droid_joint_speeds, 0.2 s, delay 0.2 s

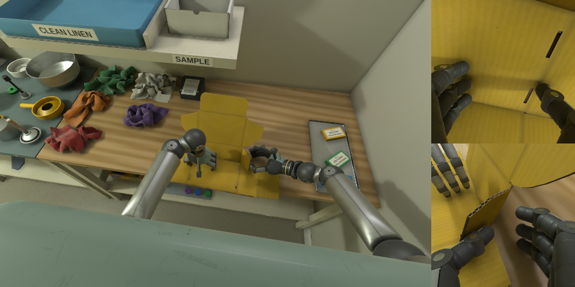R joints 14 28 -31 67 -47 13 93, 526 -87 44, 35 83 -43, 93 -37 4, 26, tips 0 -20 143, 23 24 146, 0 23 145, -23 24 146. L joints 5 2 -11 88 -40 -85 -32, 478 125 21, 10 -2 -100, -12 99 -3, 80, tips 0 50 145, 23 -48 147, 0 -48 147, -23 -48 147. Torso joints 903. Base. Head 8 59. Camera 116 8 814, 51 8 -86, 15 -99 0

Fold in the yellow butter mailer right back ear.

[-0.09, -0.17, 0.12, -0.09, 0.08, 0.06, 0.19, 0.64, 0.000, -0.012, 0.000, 0.000, 0.000, 0.000, 0.000, 0.000, 0.000, 0.000, 0.000, 0.000, 0.00, 0.00, 0.00, 0.00, 0.00, 0.00, 0.00, 0.49, 0.000, 0.000, 0.000, 0.000, 0.000, 0.000, 0.000, 0.000, 0.000, 0.000, 0.000, 0.000, 0.000, 0.000, 0.000, 0.00, 0.00, 0.00]
